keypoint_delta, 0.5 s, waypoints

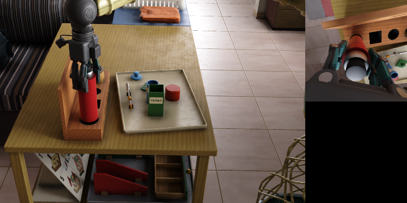R -188 639 1055, 0 100 0, 43 0 90, 56. Camera 838, 2 56 83, 100 -3 0

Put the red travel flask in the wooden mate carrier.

R500505501503500507495500492
